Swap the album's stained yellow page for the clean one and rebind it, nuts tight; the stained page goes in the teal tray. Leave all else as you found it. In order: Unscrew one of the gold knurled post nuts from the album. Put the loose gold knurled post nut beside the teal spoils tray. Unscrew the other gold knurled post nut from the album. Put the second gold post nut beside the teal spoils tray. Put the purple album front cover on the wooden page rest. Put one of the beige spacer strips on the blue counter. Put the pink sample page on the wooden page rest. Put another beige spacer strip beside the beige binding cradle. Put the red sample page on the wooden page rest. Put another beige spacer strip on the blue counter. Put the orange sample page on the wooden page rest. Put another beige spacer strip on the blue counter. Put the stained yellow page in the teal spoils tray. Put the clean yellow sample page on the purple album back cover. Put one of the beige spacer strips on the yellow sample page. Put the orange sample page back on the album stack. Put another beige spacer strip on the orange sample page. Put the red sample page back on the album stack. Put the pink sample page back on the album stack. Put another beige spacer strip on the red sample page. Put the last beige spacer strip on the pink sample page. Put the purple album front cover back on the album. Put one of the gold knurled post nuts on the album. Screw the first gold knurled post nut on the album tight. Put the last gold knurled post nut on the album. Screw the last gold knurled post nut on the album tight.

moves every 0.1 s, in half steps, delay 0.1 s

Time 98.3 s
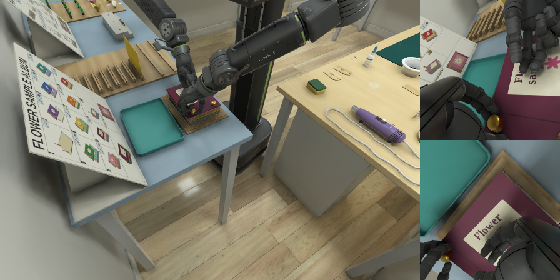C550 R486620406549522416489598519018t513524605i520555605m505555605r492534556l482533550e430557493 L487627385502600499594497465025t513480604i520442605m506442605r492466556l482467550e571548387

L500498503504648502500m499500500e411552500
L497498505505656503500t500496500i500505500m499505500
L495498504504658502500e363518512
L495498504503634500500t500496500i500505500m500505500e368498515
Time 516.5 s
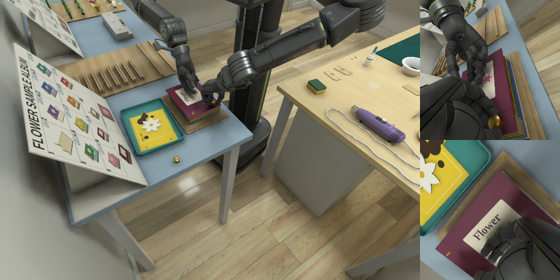C550 R486620406549522416489598519018t513524604i520555605m505555605r492534556l482533550e432582503 L504627395500600500579500439009t511470603i519447605m505451604r492464548l482465544e586548391

L500502506500560500500r500499499
Rm501508501 L500502506500562500500t503478490
L502502506500562500500
L502500506500560500500
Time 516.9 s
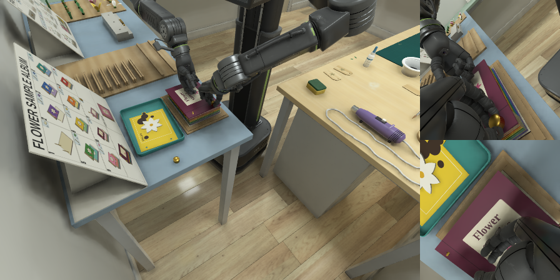C550 R486621406549522416489598519018t513524604i520555605m505555605r492534556l482533550e432582503 L504627395500600500556500417008t512470603i519446605m505452603r492464547l481465543e580550389

L502500506500560500500e445502491
L502500506500560500500
L502500506500562500500t500479491i500511497m500503499e445494494
L502500506500562500500
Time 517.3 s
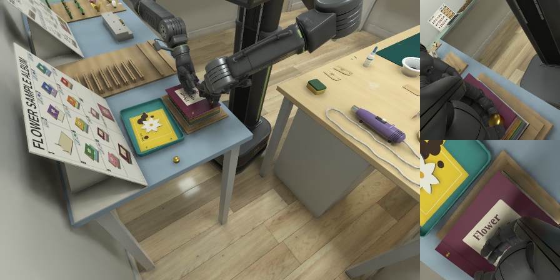C550 R486621406549522416489598519018t513524604i520555605m505554605r492534556l482533550e432582503 L503627395499600500523500403007t516470603i519446605m505454603r492464547l481465543e570551387

L504500505499562498500t497478490i499511496m500501499
L504500505499562498500e443498498
L504500505499562498500t498480491i499511496m500499500e439488499
L504500505500550500500t498490497i500506499
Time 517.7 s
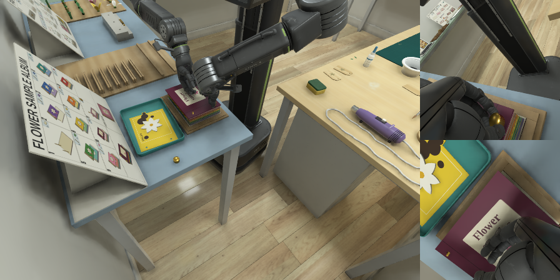C550 R486621406549521416489598518017t513524604i520555605m505554605r492534556l482533550e432582503 L503627395499600500494500400006t515469603i518445605m504456602r492464547l481465543e564551387

Rm501509500 L505500503500532500500t500501500i501501500m500499501
Lt499501500i501500500m500497501
Lt499501500i500499500
Lt499501500i500498500m500494502
